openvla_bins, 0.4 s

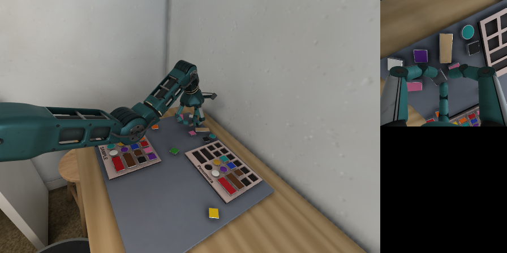R 8 -11 769, 0 89 46, -35 43 -83, 27, tips 0 -23 137, 17 10 136, -21 12 137. Base. Camera 476, 12 -81 -58

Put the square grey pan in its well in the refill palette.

158 155 92 126 134 133 22 128 128 128 128 128 128 128 128 128 128 128 128
